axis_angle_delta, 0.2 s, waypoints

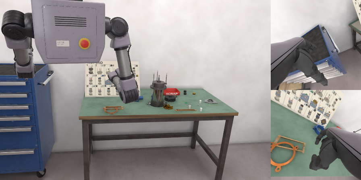R 418 -373 135, 0 0 -100, 87 -49 0, 21, tips 15 22 108, 23 71 109, 5 44 74, -11 40 66, -27 37 60. L 590 285 413, 0 0 -100, -100 0 0, 96, tips 15 12 123, 26 -105 124, 5 -106 125, -16 -106 122, -40 -102 103. Base. Camera -1033 46 653, 90 -32 -30, -32 -95 4

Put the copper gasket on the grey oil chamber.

right position: -1.8 4.2 -4.0; rotation: 0.08 0.00 1.00 9.0; gripper: 2.2; thumb: 0.0 -0.1 0.0; index: 0.0 0.1 0.0; middle: 0.0 0.0 0.0; ring: 0.0 0.0 0.0; little: 0.0 0.0 0.0
left position: 0.0 0.0 0.0; thumb: 0.0 0.0 0.0; index: 0.0 0.0 0.0; middle: 0.0 0.0 0.0
